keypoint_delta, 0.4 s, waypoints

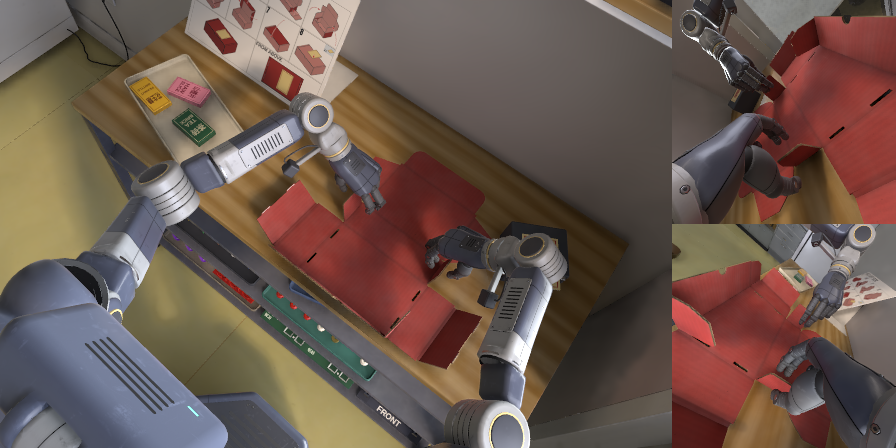R 295 1009 408, -6 100 1, -78 -5 62, 27, tips 15 26 125, 23 67 125, 6 68 125, -10 41 66, -21 39 60. L 124 1014 566, 14 99 9, -77 5 63, 59, tips 15 -10 124, 24 -83 126, 6 -84 125, -10 -40 66, -22 -39 59. Base. Camera 1889, 7 89 44, 100 -8 0

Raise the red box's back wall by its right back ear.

R500500500496500503503500497t500500500i499500500m500500500r500500500l500500500 L502463487491499501499500496t501500500i499500500m500500499r500500500l501500500 B500500500
